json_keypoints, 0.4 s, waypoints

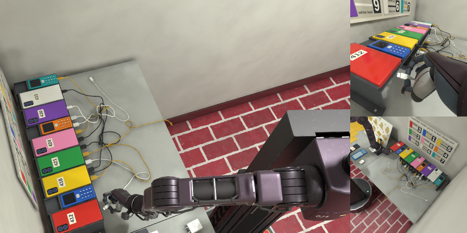R -59 -633 84, 17 -56 -81, -92 -38 6, 0, tips 14 29 90, 20 47 91, 5 37 53, -8 35 48, -18 34 43. Base. Camera 398 -602 1450, -51 15 -84, 9 99 12
{"arm": {"points": [-80.2, -566.1, 181.3, -49.9, -629.2, 83.4, -68.7, -636.8, 84.6], "thumb": [13.6, 29.3, 90.0], "index": [19.9, 47.3, 90.9], "middle": [5.4, 37.2, 53.3], "ring": [-8.1, 34.5, 48.2], "little": [-18.1, 34.1, 43.4]}, "base": [0.0, 0.0, 0.000]}

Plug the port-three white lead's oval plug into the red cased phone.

{"arm": {"points": [-73.2, -574.7, 199.5, -47.1, -622.0, 91.9, -66.0, -628.5, 92.0], "thumb": [17.7, 42.3, 84.0], "index": [18.0, 35.4, 84.1], "middle": [5.4, 36.7, 53.6], "ring": [-8.1, 35.5, 47.3], "little": [-18.1, 35.0, 42.4]}}
